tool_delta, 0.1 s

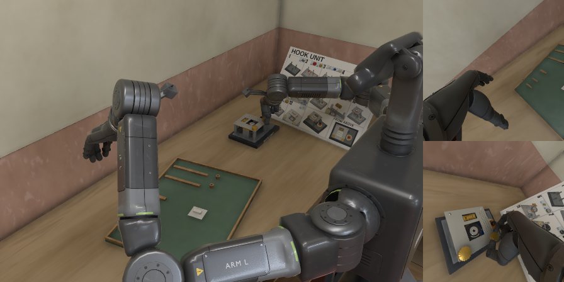R 196 780 1317, 0 100 -1, -3 1 100, 10, tips 17 30 106, 18 65 108, 6 45 63, -10 43 56, -22 42 51. L -208 520 706, 0 100 0, 78 0 -63, 96, tips 15 12 123, 21 -106 124, 4 -106 125, -13 -107 122, -28 -104 102. Base. Camera 845, -1 55 84, 100 1 0

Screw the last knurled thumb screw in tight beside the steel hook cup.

R500501500500500440499i500499500m500499501r500500500l500500500 L500500500 B500500500
